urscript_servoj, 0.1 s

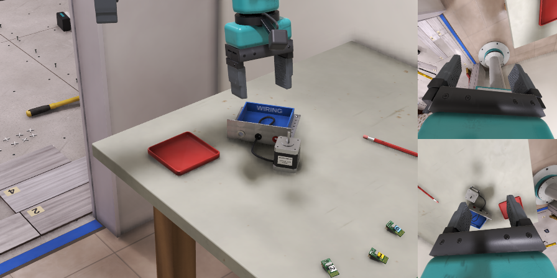R joints -19 66 51 -33 73 -78, 816 -68 952, 7 -20 -98, -95 -33 0, 70. L joints -11 27 114 -28 46 32, 563 220 981, 0 0 -100, 0 -100 0, 94. Camera 637 -1044 1478, 8 84 -54, 100 -9 0
servoj([-0.3382, 1.1457, 0.8970, -0.5727, 1.2792, -1.3588]) # right
rq_move(65) # right
servoj([-0.1980, 0.4768, 1.9871, -0.4835, 0.8096, 0.5575]) # left
rq_move(0) # left

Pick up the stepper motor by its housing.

servoj([-0.3437, 1.2235, 0.8113, -0.6109, 1.1952, -1.6913]) # right
servoj([-0.1978, 0.4769, 1.9868, -0.4825, 0.8098, 0.5566]) # left
